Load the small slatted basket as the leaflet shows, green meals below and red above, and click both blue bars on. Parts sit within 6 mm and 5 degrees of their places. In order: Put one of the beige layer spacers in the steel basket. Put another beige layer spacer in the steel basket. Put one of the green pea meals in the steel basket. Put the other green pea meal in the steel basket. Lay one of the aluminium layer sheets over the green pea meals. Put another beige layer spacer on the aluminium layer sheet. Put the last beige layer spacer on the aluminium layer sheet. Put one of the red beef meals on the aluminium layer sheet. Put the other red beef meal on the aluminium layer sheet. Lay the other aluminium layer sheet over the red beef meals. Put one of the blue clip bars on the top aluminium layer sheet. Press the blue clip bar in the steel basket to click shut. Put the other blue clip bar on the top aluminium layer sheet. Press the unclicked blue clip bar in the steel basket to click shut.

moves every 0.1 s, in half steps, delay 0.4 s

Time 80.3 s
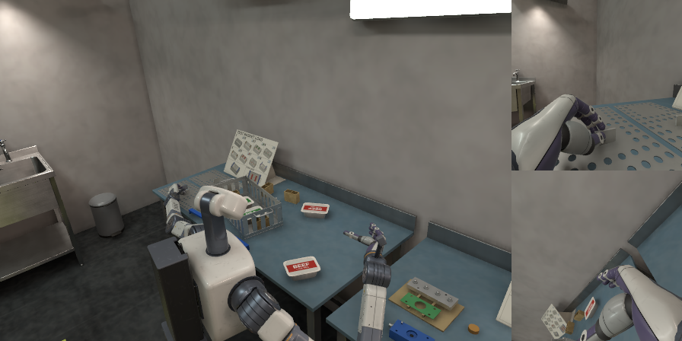C523 R576685523457494590589513544096t515488623i521606624m504606625r487607622l472604602e546746419 L371743747534559573555550433000t516459624i523444625m506446625r491460558l479461553e389725617

L455502450t500487495i499507497m500508495l500499499
L456502453r500498499e458512454
L459500456t499487495e463508457
L471500466t499493498i499503499m499504498r500499500e475508467
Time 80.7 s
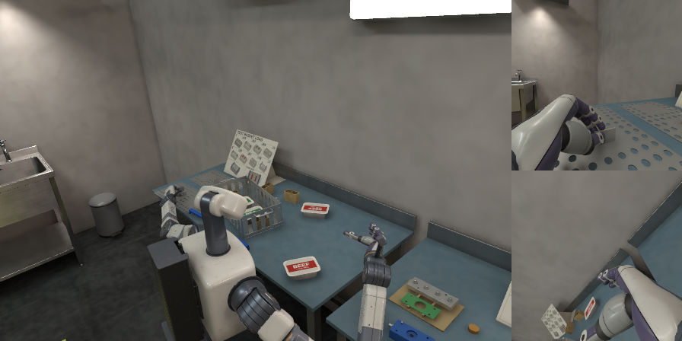C523 R575685523457494590589513544096t515488623i521606624m504606625r487607622l472604602e546746419 L364743740534559573555550433000t516458624i523443625m506446625r490459557l478459552e380729608

L484500483t499500500i500499500m499500500r500501500
Lt500502500i500497500m500498500
Lt500504500i500495500m500496500r500501500
Lt500512500i500489501m500489500r500501502l500501501
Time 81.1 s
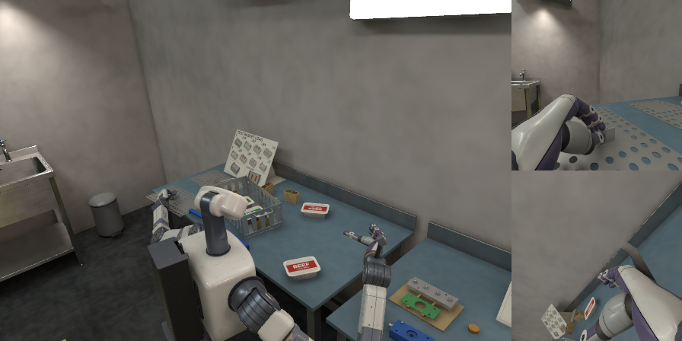C523 R575685523457494590589513544096t515488623i521606624m504606625r487607622l472604602e546746419 L356743731534559573555550433000t516458624i523444624m507447625r490457556l478459551e373732600

Lt499513500i500489501m500489500r500501506l500501503
Lt499509500i500495501m500492500l501503504
Li500501500m500498500l501501505
Lr500500502
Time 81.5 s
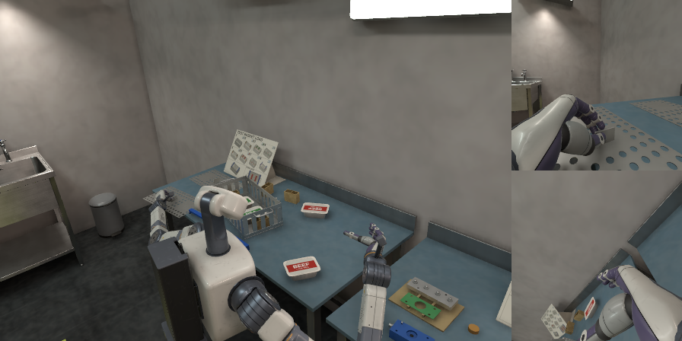C523 R576685524457494590589513544096t515488623i521606624m504606625r487607622l472604602e546746419 L355743729534559573555550433004t516461624i523440625m506444625r490458556l478459551e373732599

Lr500500502l500500503
L497480495r500500502
L495446488r500500502l500500502
L493420483r500500502e472474483
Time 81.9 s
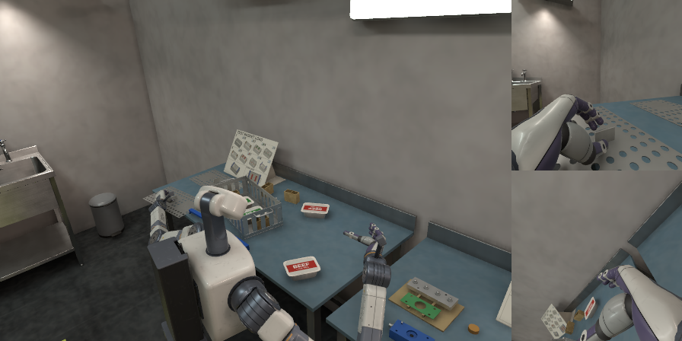C523 R575685524457494590589513544096t515488623i521606624m504606625r487607622l472604602e546746419 L355743730534559573555550433023t515472624i523434626m506434625r490459562l479461556e373732599

L493412483e482482490
L495434488e493492496
L497466495
hold
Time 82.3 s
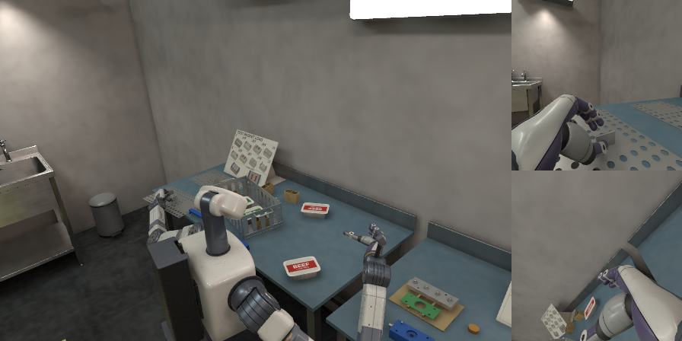C523 R575685524457494590589513544096t515488623i521606624m504606625r487607622l472604602e546746419 L355737728534560573555550433022t515472624i523435626m506435625r490459564l478461558e369728597

Ll500500501
hold
L502500501498500499500
L503500503490496499500
